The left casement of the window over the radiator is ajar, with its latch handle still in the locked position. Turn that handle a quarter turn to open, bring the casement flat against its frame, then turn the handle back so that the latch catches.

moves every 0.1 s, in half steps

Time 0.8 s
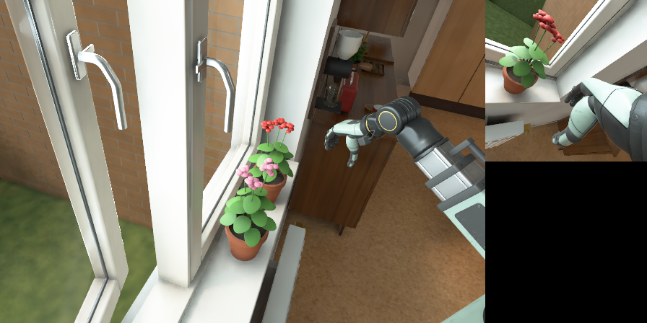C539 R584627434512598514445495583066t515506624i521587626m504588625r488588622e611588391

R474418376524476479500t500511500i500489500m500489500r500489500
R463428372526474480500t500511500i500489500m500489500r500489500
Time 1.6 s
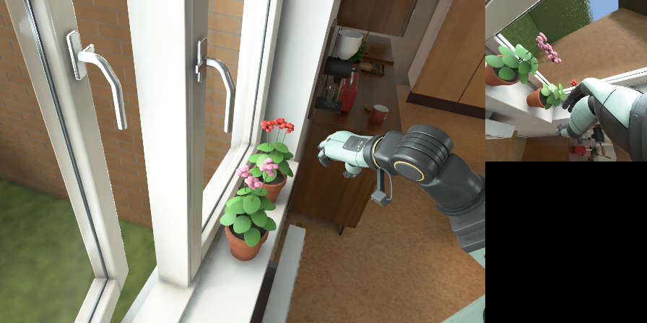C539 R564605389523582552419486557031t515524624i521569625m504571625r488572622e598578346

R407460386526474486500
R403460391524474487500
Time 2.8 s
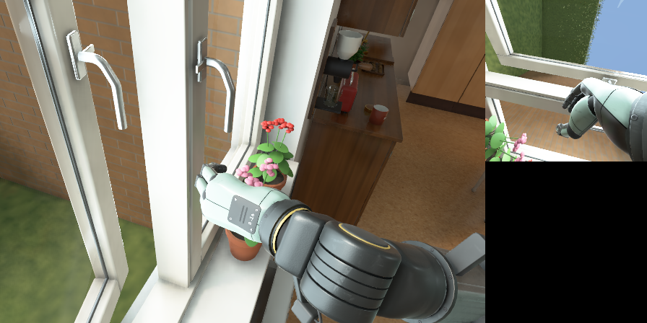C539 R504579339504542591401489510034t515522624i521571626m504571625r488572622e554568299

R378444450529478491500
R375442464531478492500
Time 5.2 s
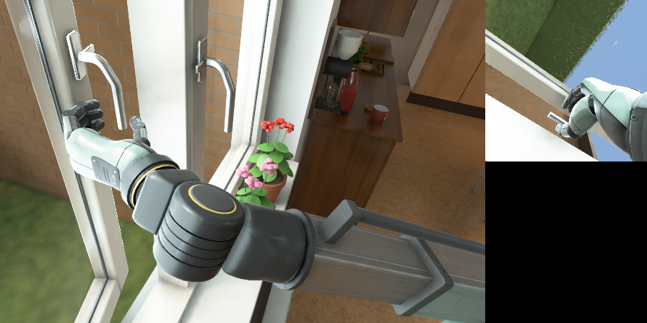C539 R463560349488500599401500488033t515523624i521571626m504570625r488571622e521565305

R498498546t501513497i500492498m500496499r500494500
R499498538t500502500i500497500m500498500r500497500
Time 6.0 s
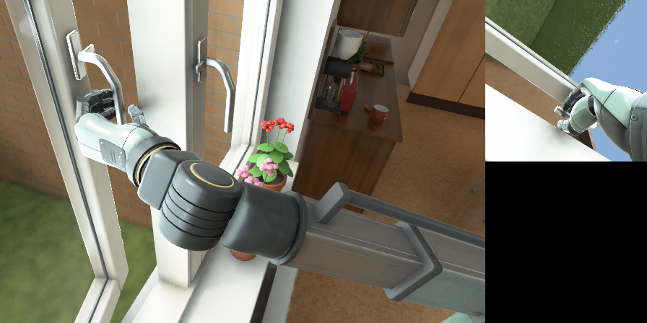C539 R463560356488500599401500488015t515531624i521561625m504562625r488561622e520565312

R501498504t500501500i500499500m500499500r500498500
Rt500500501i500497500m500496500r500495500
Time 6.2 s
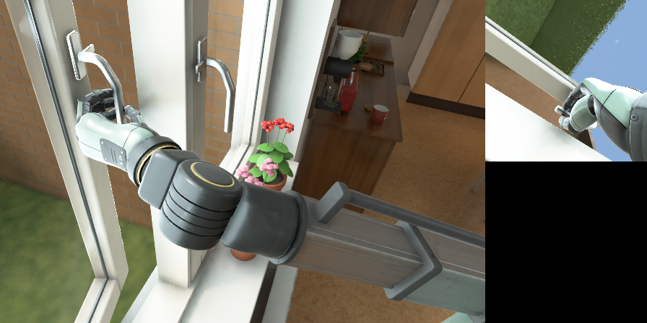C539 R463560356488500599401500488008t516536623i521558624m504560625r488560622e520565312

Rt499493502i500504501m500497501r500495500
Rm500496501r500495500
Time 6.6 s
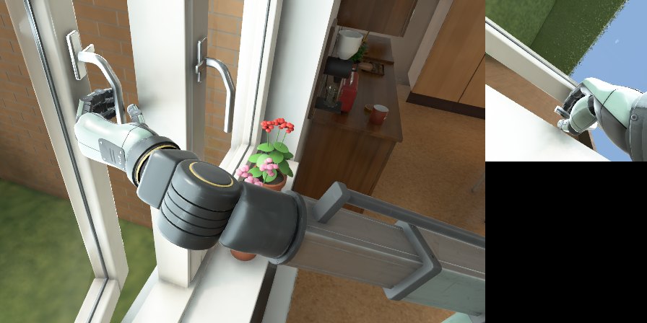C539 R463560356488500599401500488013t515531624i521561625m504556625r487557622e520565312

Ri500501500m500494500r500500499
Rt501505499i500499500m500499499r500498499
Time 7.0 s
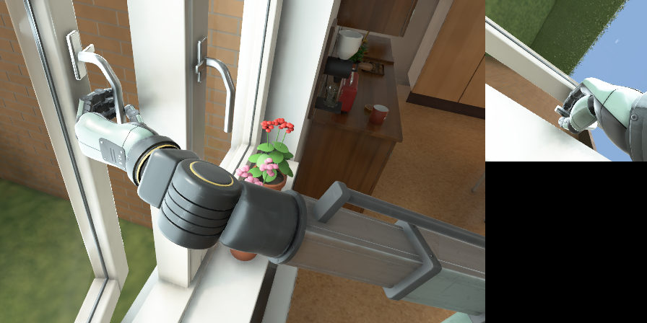C539 R463560357488500599401500488001t516539622i520557624m504553625r487557622e520565312

Rt504534482i499481491m501490494r501494497
Rt504526485i500487494
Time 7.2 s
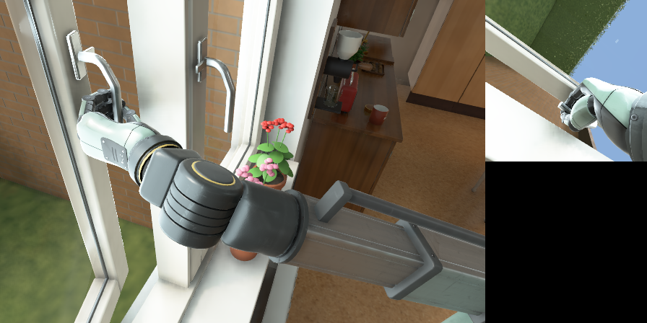C539 R463560357488500599401500488000t516546620i520554622m505549622r488554620e520565312

Rt504524486i500486494m500494497
Ri499485494m500494498r500498499
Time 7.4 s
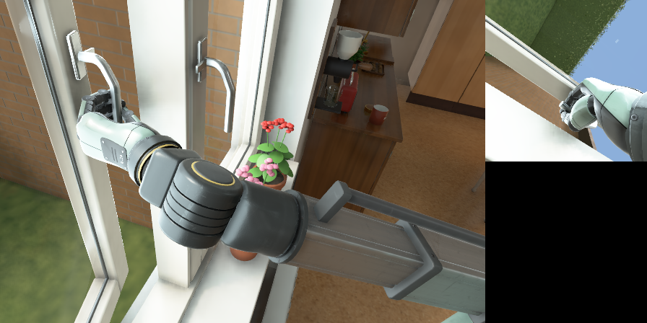C539 R463560357488500599401500488000t516547619i522554623m505548622r488553620e520565312

Rt504524487m500493498
Ri498484493
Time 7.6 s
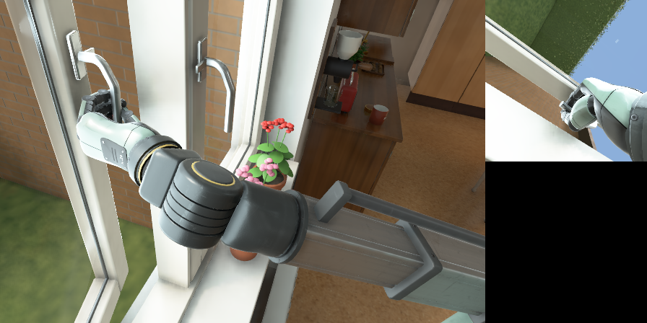C539 R463560357488500599401500488000t516547620i518555623m504547622r488553620e520565312

Rt504525486i501482492m500493497
Ri501481492
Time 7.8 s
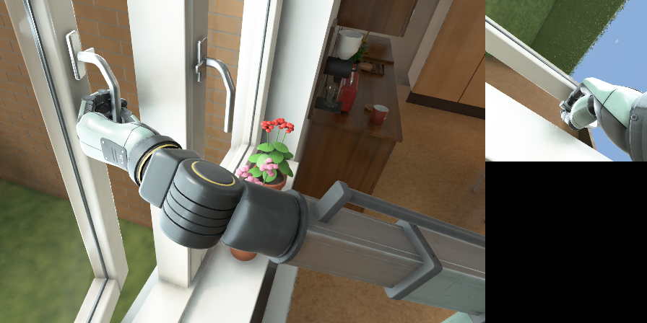C539 R463560357488500599401500488000t515548620i518555624m503546622r488553620e520565312

R499498497496500501500t504526485
R500496494489500502500i503480491m502494497
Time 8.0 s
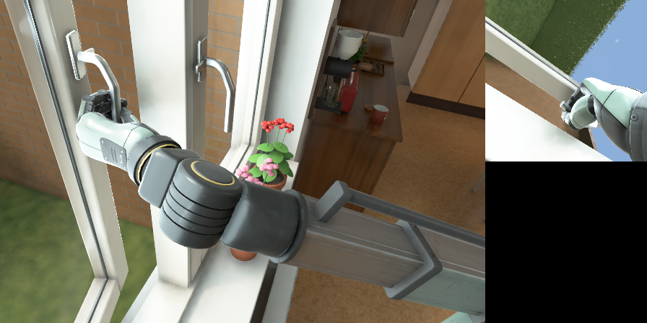C539 R463560356488501599401500488000t515548620i517555624m503545622r488553620e520565312

R499494485478500503500
R499492478466498505500i502479491
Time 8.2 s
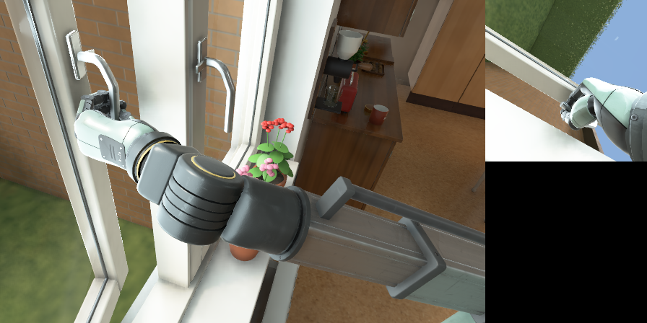C539 R463560355488508599401498488000t516548620i520555624m504546623r488553620e520563311

R498490476459498507500m501493496
R498486476457496508500
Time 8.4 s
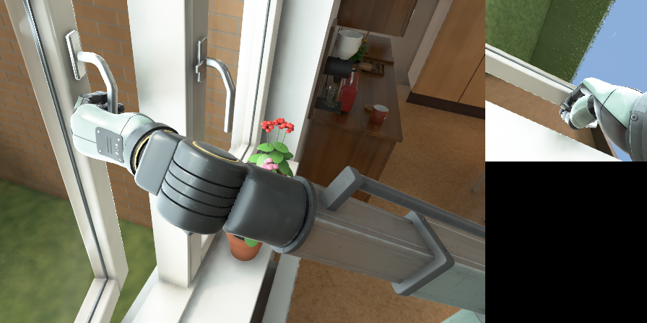C539 R463560352487521597401495487000t516548620i522554625m504545623r488553620e520558310

R500484477459494509500t504526484i498480490
R500482477458492511500t504527484m501493496
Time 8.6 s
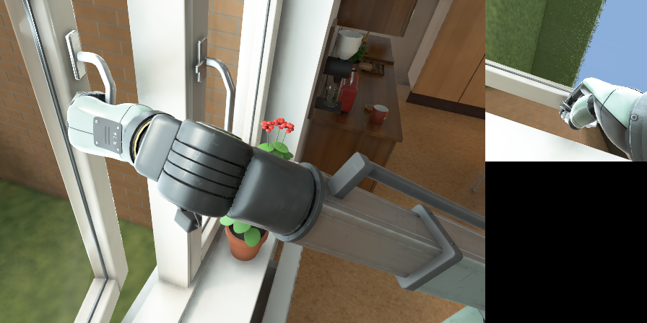C539 R462559350484533593401490486000t516548620i521554625m504545622r488553620e521553310

R499482478458492511500
R499480480458490511500
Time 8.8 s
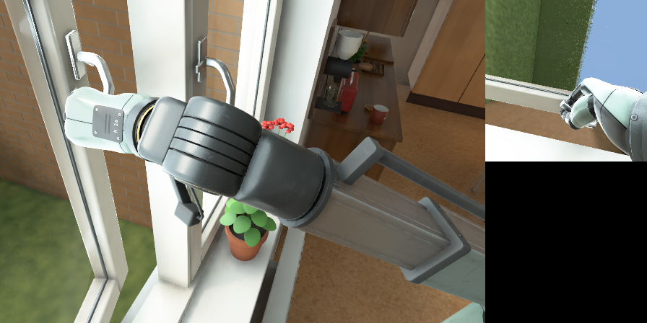C539 R462558347480544587402485485000t515549620i521554625m503545622r488553620e522549311

R500480481459490513500m502493497
R500478481459490515500t505527484i499479490
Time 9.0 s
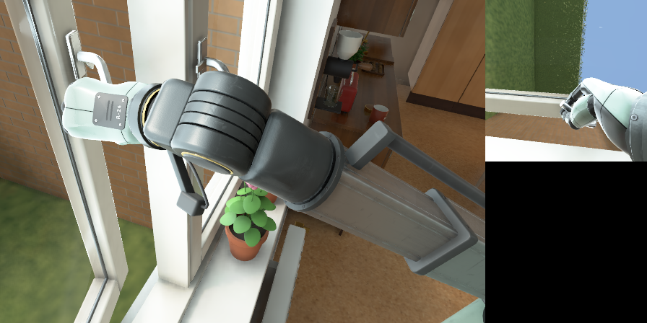C539 R462557345475554580403479484000t515549620i521554625m503545623r488553620e523545313

R500478483460490516500
R499476485460488516500m502492496
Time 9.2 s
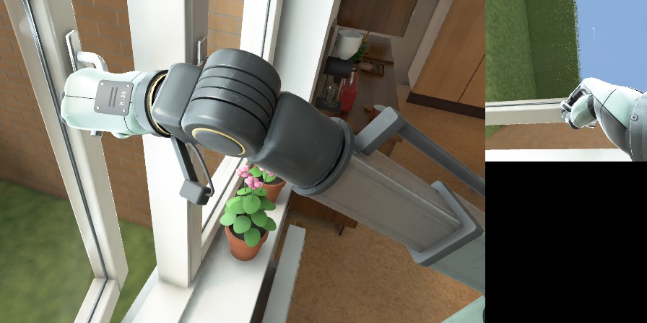C539 R461555343470563572405473484000t515549620i520555625m503545623r488553620e525541315

R500476487462488518500
R500476489463490521500t505528483i500478489
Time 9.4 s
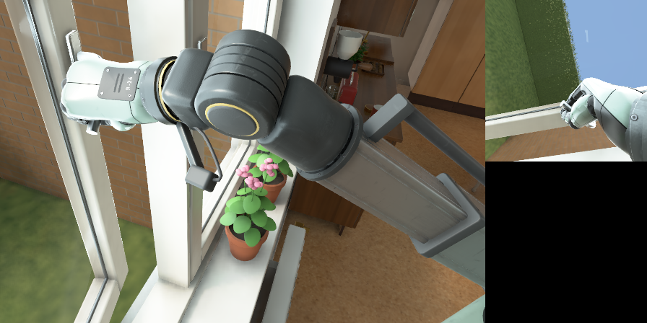C539 R461554341464569563407466484000t515549621i520555625m504544623r488553620e527539318

R500476489464490523500m501492495
R499474491464490523500r500499500
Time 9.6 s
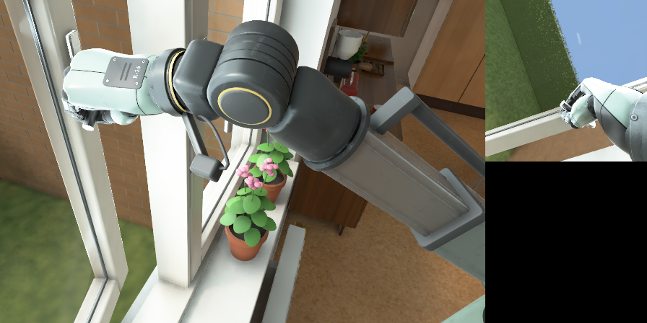C539 R461552340457573553411457486000t515549621i520555625m504544623r488553619e529538320

R501474492465492526500
R500476494465494526500
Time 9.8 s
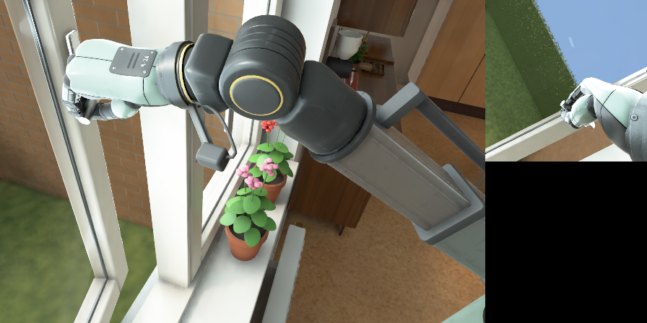C539 R460550338450575544415449489000t515549621i520555625m504544623r488552620e531537323

R499476496467494527500
R501476498469494527500m501491495r500498500
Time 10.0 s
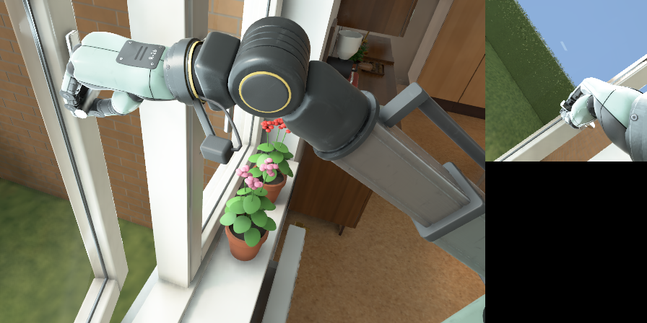C539 R460548337443574535419441493000t515549621i520555625m504544623r488552620e532538325

R501476498471496528500
R500480500474498527500
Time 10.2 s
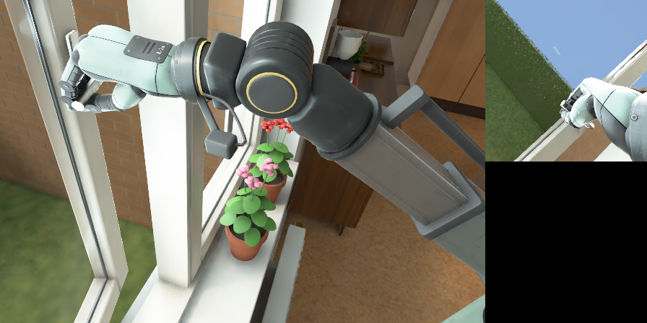C539 R459546337436572527425434498000t515549621i520555625m504544623r488551620e534539327

R511484500479500522500r501498499
R527488495487502519500
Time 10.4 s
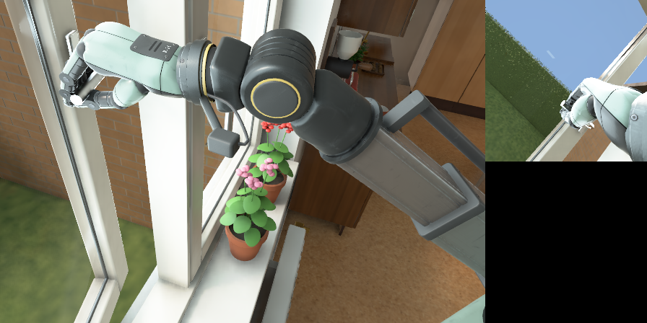C539 R459545336431569523429429502000t515549620i520555625m504544624r488552620e536541328

R551494488491506518500i499477489m501491494
R573494479494508523500
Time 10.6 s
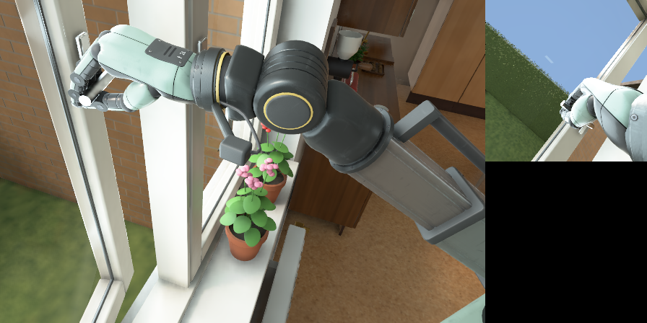C539 R463544335428566522434425505000t516550620i521555625m504545624r488552620e539543327

R583496475495508526500r500499500
R580496471495508526500
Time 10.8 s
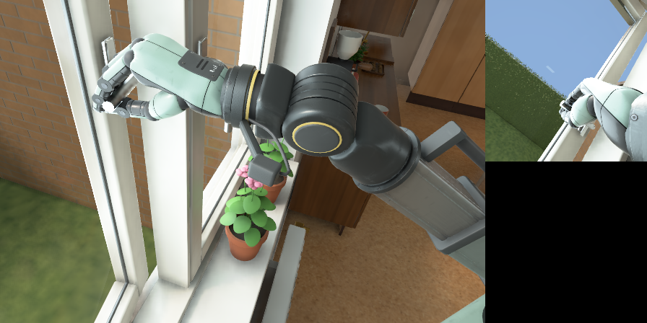C539 R471544332423560523440420508000t516550620i522555625m505544623r488551620e547547324

R571496474498506525500
R562498475499506521500r500498499
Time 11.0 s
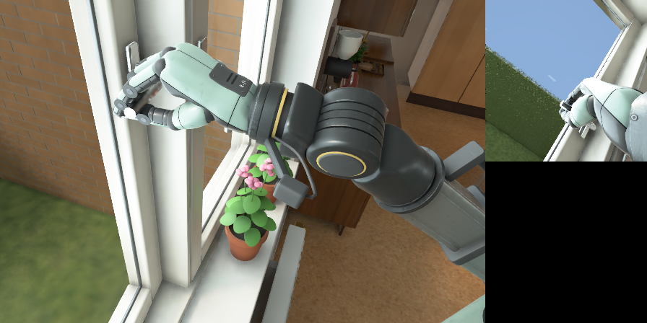C539 R477543330419554524447416510000t516550620i522555625m505544623r488551620e553551321

R552498478500504517500
R545498482499504515500t504527484
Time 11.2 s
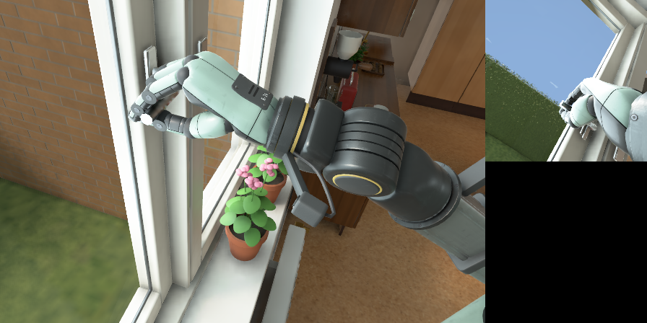C539 R481543328417550525451413511000t516550620i522555625m505544623r488550619e558554318

R534498487499504510500
R527498490500504506500
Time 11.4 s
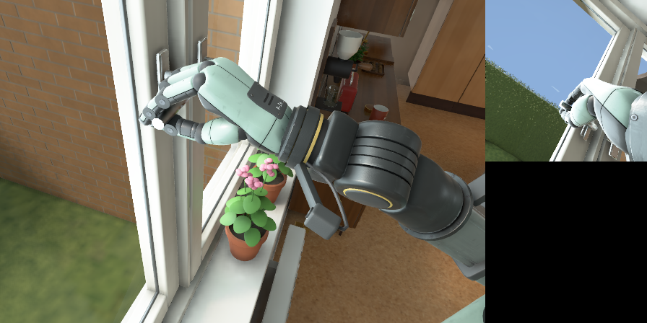C539 R484543326416548526454412512000t516550621i522555625m505544623r488549619e561556316

R522498493499504502500
R518498496500504500500t504527483m501490494
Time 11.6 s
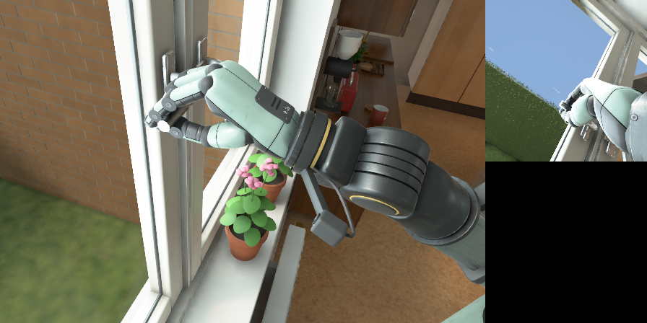C539 R485543326416547527454412512000t516550621i522555625m505544623r488549619e563557315

R516496497500504500500
R513498498
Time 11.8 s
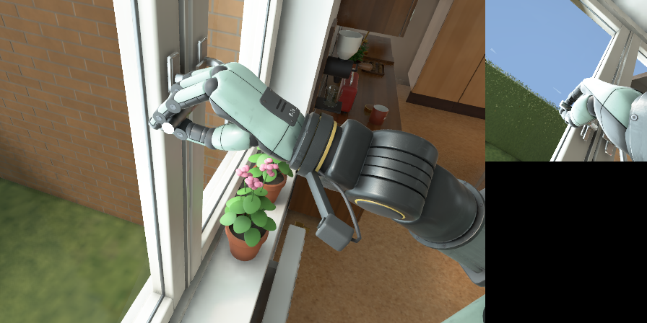C539 R486543325416547528454412513000t515550621i522555625m504544623r488549619e564557314

R511498498500502500500
R511498498500502500500
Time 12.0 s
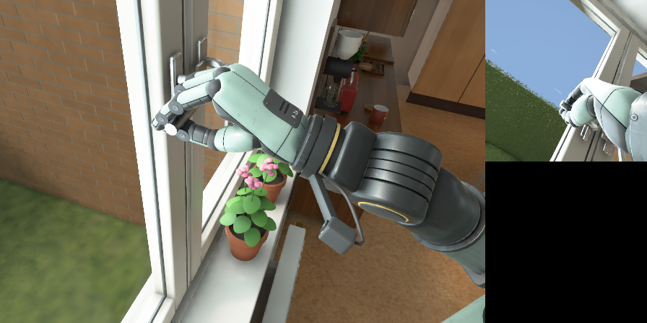C539 R487543324417547528454412513000t515550621i522555625m504544623r488549619e564557313

R511496500
hold
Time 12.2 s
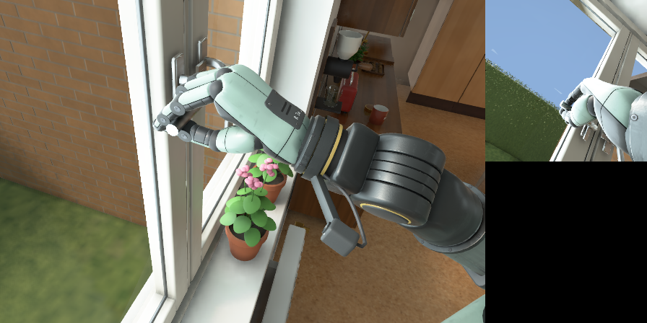C539 R487543324417547529454412513000t515550621i522555625m504544623r488549619e565557313

Rm502490493
hold
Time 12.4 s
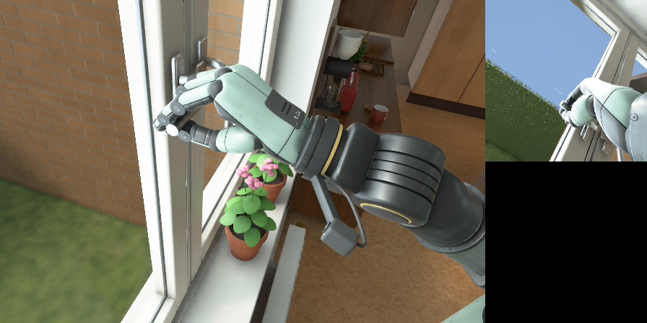C539 R487543324417547529454412513000t515550621i522555625m504544623r488549619e565557313

hold
R508502503507502498500
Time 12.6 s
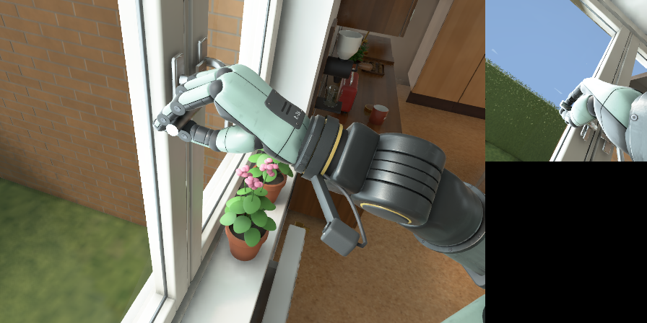C539 R487543324417547529454412513000t515550621i522555625m504544623r488549619e565557313

R508508503514502496500
R509516505526500492500
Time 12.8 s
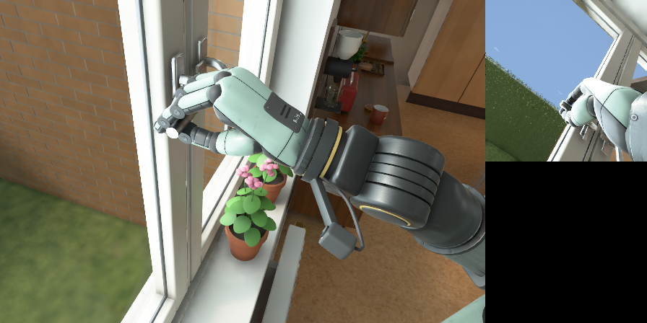C539 R488544325418547532453412509000t515551621i522555625m504544623r488549619e565557313

R508522507534500489500
R510526508541500487500m502489493
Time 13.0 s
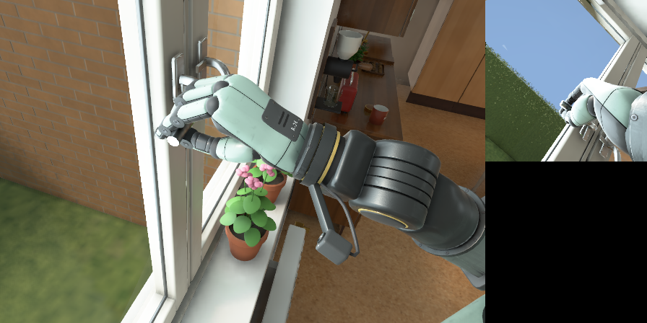C539 R488547325420546537449414498000t515551620i522555625m504544623r488549619e565559313

R511526510541500487500
R511526512541500487500
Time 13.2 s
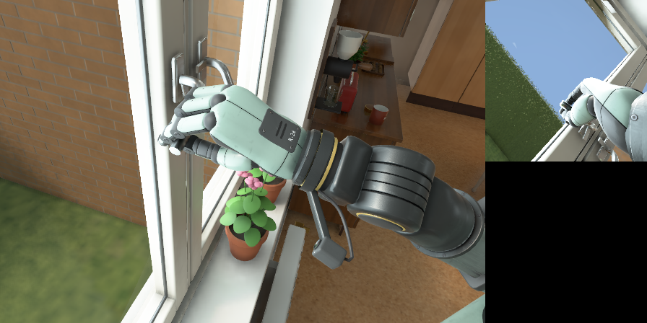C539 R488549326421545543446417487000t515551620i522555625m504544623r488549619e566561314

R512524515541500487500
R514524515541500487500
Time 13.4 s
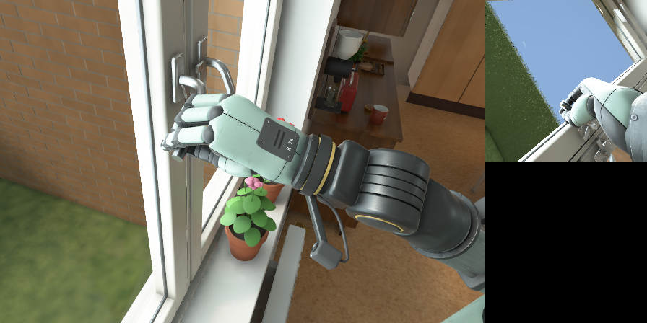C539 R489552328423542548442422477000t515551620i522555625m504544623r488549619e566562315

R513522517541500487500
R514522520541500485500
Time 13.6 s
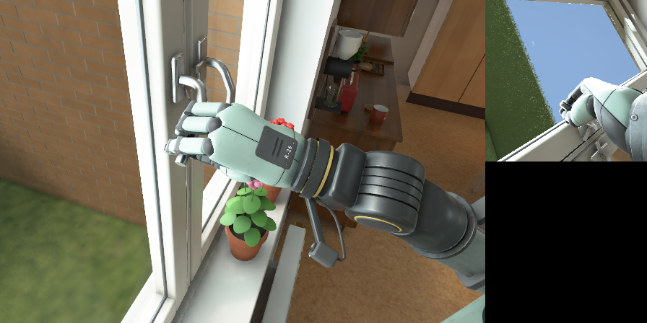C539 R489554329425539554439428467000t515551620i522555625m504544623r488549619e567564316

R514520520543500486500
R515518522543500488500
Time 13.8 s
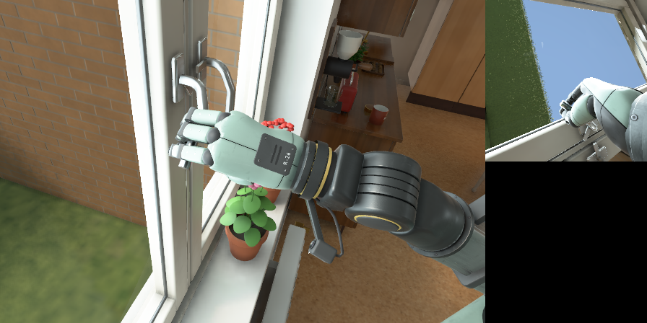C539 R490556331427535559436436458000t515551620i522555625m504544623r488549619e568565317

R515516522541500487500
R517514525541500487500
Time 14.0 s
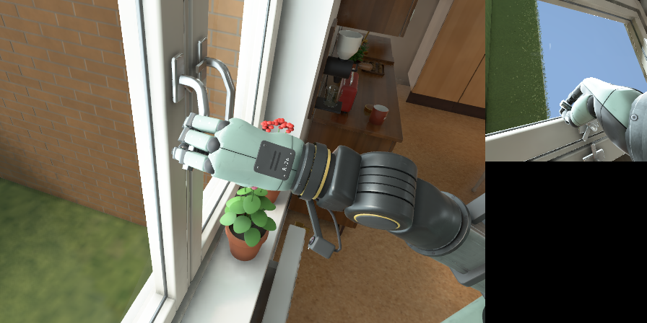C539 R490557333428530563433444450000t515551620i522555625m504544623r488549619e568566319

R517514525541500485500
R516512527541498487500
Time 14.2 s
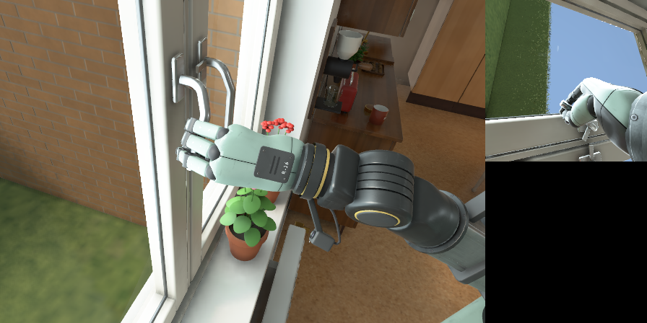C539 R491558336430525567431454444000t515551620i522555625m504544623r488549619e569567320

R518510528541498487500
R518508528541500487500
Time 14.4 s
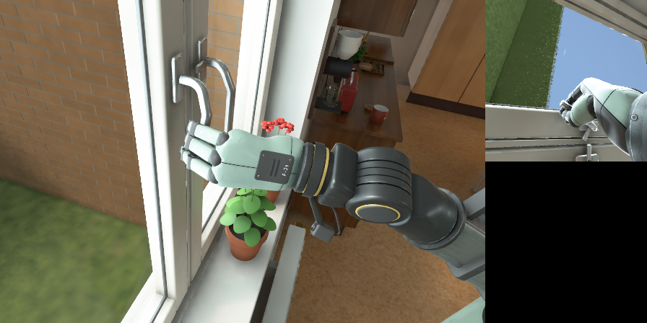C539 R492559338430519569430465438000t515551620i522555625m504544623r488549619e570568322

R518506528541500485500
R517502529541500485500
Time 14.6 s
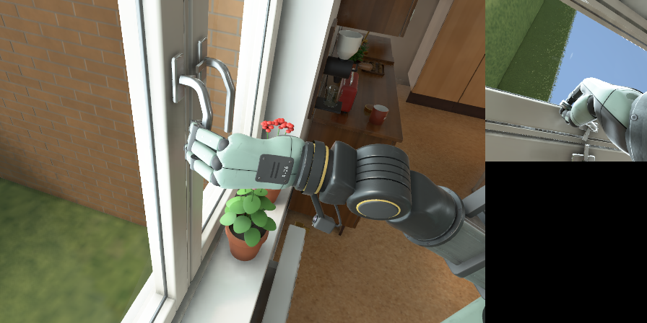C539 R493560341431513571428477435000t515551620i522555625m504544623r488549619e570568324

R517500529541498487500
R518498528538498488500
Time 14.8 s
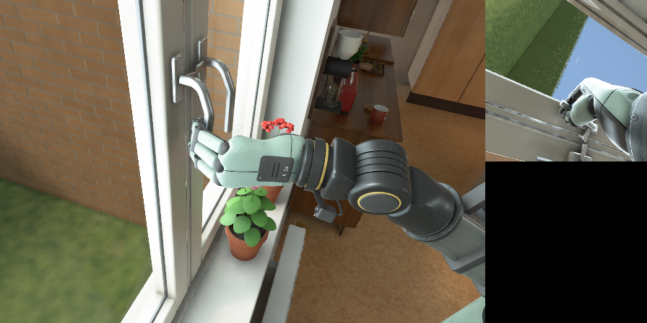C539 R494560343431507572427488432000t515551620i522555625m504544623r488549619e571568326

R517498523533500491500
R515496518524500492500
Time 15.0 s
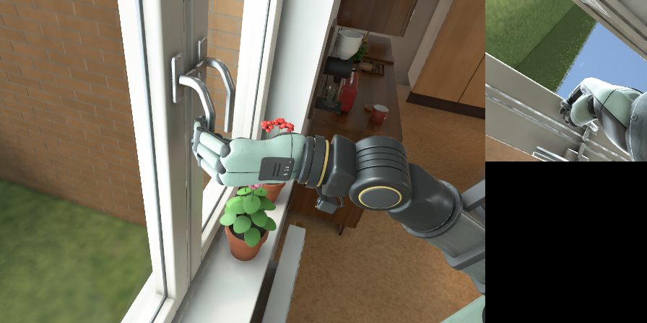C539 R494560345432501573427497432000t515551620i522555625m504544623r488549619e572568327

R512496513517500493500m502488492
R512496508510498497500
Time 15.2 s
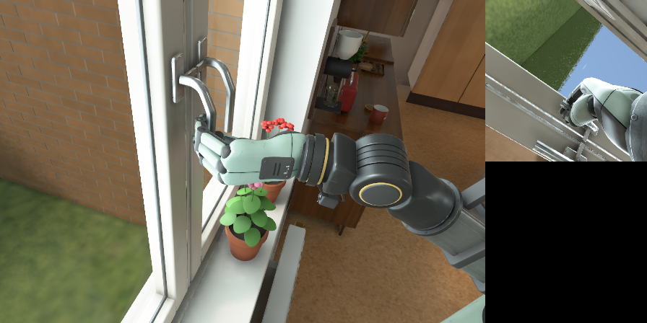C539 R495560346432499573427502432000t515551620i522555625m504544623r488549619e572568328

hold
hold
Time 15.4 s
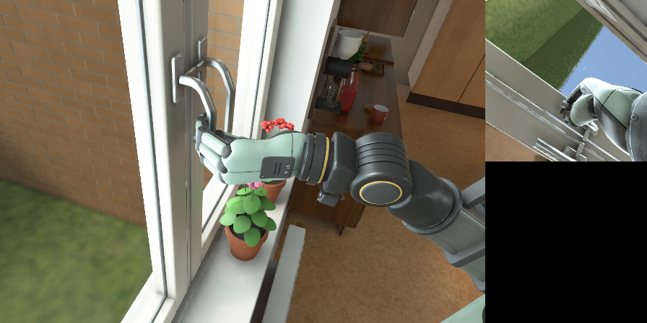C539 R495560347431499573427503431000t516551620i522555625m504544623r488549619e572568328

hold
R508496501t503520488i498482492m501491494
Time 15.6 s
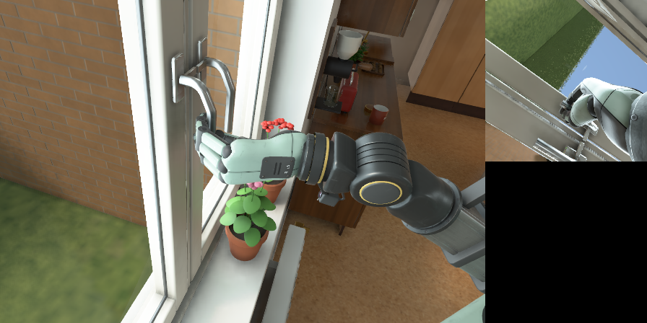C539 R495560347431499573427503432000t516551620i522555625m504544623r488549619e572568328

Rt501507497i499494498m501497498
R506498502t500499500i499500500m500501500r500501500
